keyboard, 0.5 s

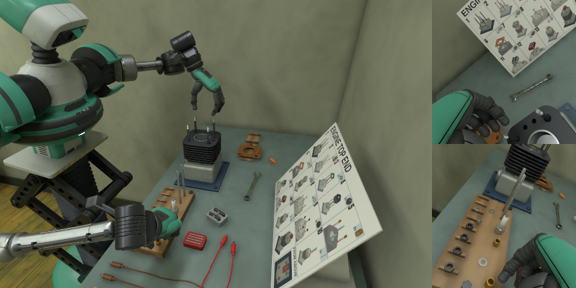R -158 511 423, -20 97 13, 42 -3 91, 9, tips 15 29 125, 15 64 125, 6 44 75, -10 40 66, -21 39 60. L -43 317 802, -17 98 5, -95 -18 26, 52, tips 15 -13 124, 21 -81 126, 4 -81 125, -13 -81 122, -27 -83 109. Base. Camera 582, -1 49 87, 100 1 0

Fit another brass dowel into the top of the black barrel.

R> a2 f26 w15 i1 q4
